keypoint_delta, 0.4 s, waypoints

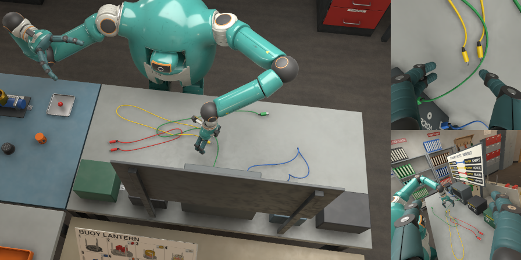R -447 1027 778, 81 14 -56, -58 22 -78, 126, tips 0 -75 146, 12 74 147, -12 74 147. L 45 1411 637, -1 100 -7, 65 6 76, 81, tips 0 54 146, 12 -45 146, -12 -44 145. Base. Camera 1469, -1 90 44, 100 1 0

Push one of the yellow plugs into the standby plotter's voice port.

R500500500 L489516505471489522543512546t500486493i500518485m500519485 B500500500
